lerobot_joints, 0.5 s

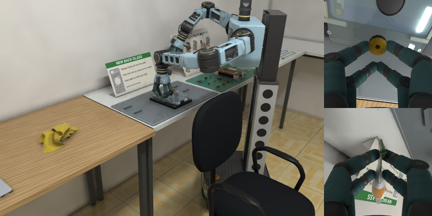R joints 117 54 -118 129 73 -60 -34, 466 -138 152, 44 16 -88, -40 92 -4, 0, tips 19 -4 129, 19 9 129, -19 13 129, -19 -11 130. L joints 80 56 -90 102 -98 82 -159, 475 249 52, 0 0 -100, -91 42 0, 19, tips 20 17 130, 19 -18 130, -19 -7 129, -19 3 129. Torso joints 663. Base. Camera 301 1733 685, 11 -90 -43, -99 -12 0
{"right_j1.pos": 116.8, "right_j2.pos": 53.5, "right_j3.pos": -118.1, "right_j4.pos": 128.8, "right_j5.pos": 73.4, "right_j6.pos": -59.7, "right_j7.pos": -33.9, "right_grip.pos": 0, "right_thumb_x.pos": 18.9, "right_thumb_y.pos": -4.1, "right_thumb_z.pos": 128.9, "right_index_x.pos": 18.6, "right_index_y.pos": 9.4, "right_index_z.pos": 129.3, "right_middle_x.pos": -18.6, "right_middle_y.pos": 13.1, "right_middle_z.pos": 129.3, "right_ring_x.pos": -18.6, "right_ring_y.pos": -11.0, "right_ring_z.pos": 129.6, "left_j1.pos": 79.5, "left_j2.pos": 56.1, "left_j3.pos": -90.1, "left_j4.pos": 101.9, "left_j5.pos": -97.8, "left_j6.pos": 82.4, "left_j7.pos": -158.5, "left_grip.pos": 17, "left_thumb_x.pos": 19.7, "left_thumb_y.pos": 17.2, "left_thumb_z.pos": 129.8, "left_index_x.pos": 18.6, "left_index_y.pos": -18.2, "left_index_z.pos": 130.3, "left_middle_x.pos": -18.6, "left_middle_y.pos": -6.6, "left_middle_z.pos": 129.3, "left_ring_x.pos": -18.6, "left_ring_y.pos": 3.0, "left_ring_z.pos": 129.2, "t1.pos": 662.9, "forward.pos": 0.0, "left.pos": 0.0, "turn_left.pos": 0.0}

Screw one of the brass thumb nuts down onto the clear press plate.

{"right_j1.pos": 116.8, "right_j2.pos": 53.6, "right_j3.pos": -118.1, "right_j4.pos": 129.0, "right_j5.pos": 73.4, "right_j6.pos": -59.7, "right_j7.pos": -33.9, "right_grip.pos": 0, "right_thumb_x.pos": 19.1, "right_thumb_y.pos": 5.9, "right_thumb_z.pos": 123.9, "right_index_x.pos": 18.6, "right_index_y.pos": -6.6, "right_index_z.pos": 121.2, "right_middle_x.pos": -17.6, "right_middle_y.pos": -4.9, "right_middle_z.pos": 121.2, "right_ring_x.pos": -17.6, "right_ring_y.pos": 7.0, "right_ring_z.pos": 120.6, "left_j1.pos": 79.6, "left_j2.pos": 55.6, "left_j3.pos": -90.1, "left_j4.pos": 101.3, "left_j5.pos": -97.6, "left_j6.pos": 82.6, "left_j7.pos": -165.8, "left_grip.pos": 4, "left_thumb_x.pos": 18.8, "left_thumb_y.pos": -4.7, "left_thumb_z.pos": 119.3, "left_index_x.pos": 18.6, "left_index_y.pos": 16.8, "left_index_z.pos": 109.3, "left_middle_x.pos": -18.6, "left_middle_y.pos": 23.2, "left_middle_z.pos": 108.4, "left_ring_x.pos": -18.6, "left_ring_y.pos": -26.7, "left_ring_z.pos": 107.4, "t1.pos": 663.0, "forward.pos": 0.1, "left.pos": 0.1, "turn_left.pos": 0.0}
